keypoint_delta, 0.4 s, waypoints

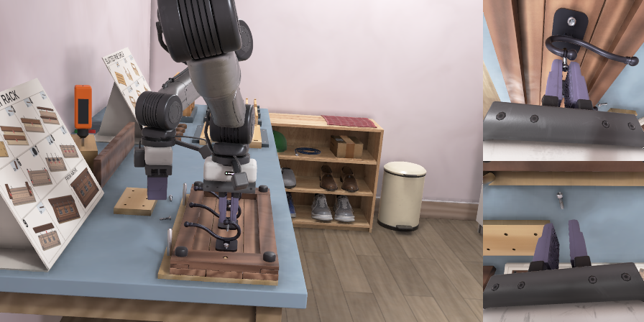R -153 400 1231, 0 100 0, 18 0 -98, 17. L -1 390 1093, 1 100 -1, -100 1 1, 8. Base. Camera 462, 2 25 97, 100 -6 0

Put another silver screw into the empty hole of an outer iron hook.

R500500500 L500511502508499496493499496 B500500500
